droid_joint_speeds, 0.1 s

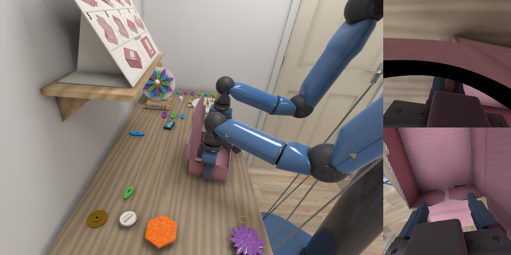R joints -6 7 100 0 -106 -81, 469 -173 78, 0 0 -100, 100 -5 0, 78. L joints -24 13 81 -1 -95 21, 479 44 22, 1 2 -100, -5 -100 -2, 14. Torso joints 717. Base. Camera 466 616 576, 13 -84 -53, -98 -20 7

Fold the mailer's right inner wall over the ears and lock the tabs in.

[0.00, 0.00, 0.01, 0.00, -0.01, 0.00, 0.15, -0.01, -0.02, -0.07, 0.01, 0.11, 0.03, 0.91, -0.002, 0.000, 0.000, 0.00]
